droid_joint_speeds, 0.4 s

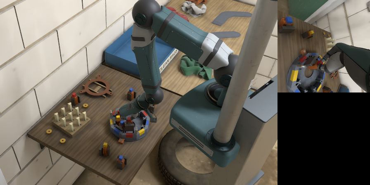R joints -22 63 133 -54 -37, 408 135 129, 24 -29 -93, 63 78 -8, 2, tips 16 34 124, 16 58 125, 7 45 63. Torso joints 903. Base. Camera -327 785 1214, 53 -50 -68, -66 -75 5

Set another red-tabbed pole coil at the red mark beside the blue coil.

[-0.01, 0.02, -0.01, -0.01, 0.01, 1.00, 0.000, 0.000, 0.000, 0.000, 0.000, 0.000, 0.000, 0.000, 0.000, 0.000, 0.000, 0.000, 0.000]
